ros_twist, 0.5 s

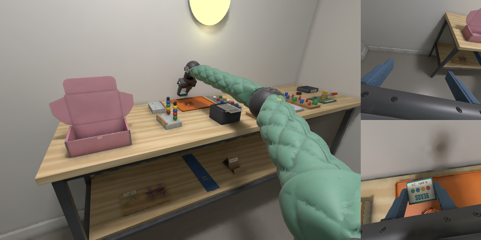R 1075 -677 65, 57 -5 -82, -8 -100 0, 54. L 461 509 235, 77 -26 -58, -32 -95 -1, 110. Base. Head -33 24. Camera 137 -50 388, 76 -49 -42, -54 -84 0

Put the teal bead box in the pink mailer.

right_twist: {linear: {x: -0.116, y: 0.124, z: 0.152}, angular: {x: -0.01, y: -0.01, z: -0.03}}
right_gripper: {position: 0.051}
left_twist: {linear: {x: 0.000, y: 0.000, z: 0.000}, angular: {x: 0.00, y: 0.00, z: 0.00}}
left_gripper: {position: 0.110}
cmd_vel: {linear: {x: 0.000, y: 0.000}, angular: {z: 0.000}}
head: {pan: 0.00, tilt: 0.00}
